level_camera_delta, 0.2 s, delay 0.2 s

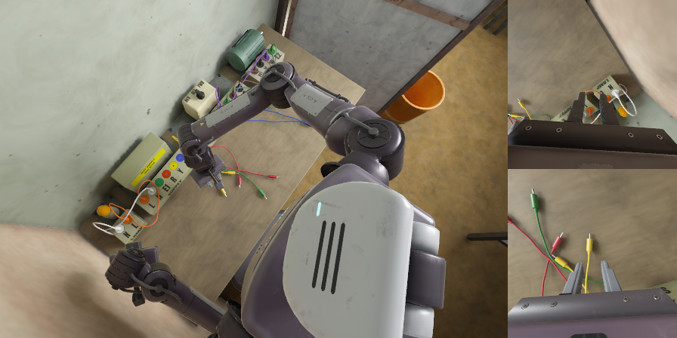R -96 1039 225, 13 98 -14, -76 1 -65, 30. L -284 888 -26, -17 98 12, -97 -15 -17, 24. Base. Camera 1939, 4 97 25, 100 -5 0

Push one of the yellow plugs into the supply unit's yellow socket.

R501501507492509494500 B500500500
